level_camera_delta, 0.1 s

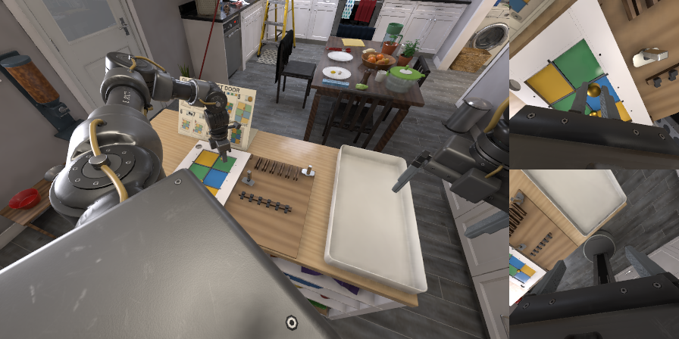R 319 311 176, 0 100 0, 67 0 -74, 110. L -136 628 597, 0 100 0, 42 0 -91, 23. Base. Head 48 50. Camera 1616, 0 77 64, 100 0 0

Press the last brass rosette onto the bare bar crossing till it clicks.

R500500500 L452512508500500500477 B500500500 E499500
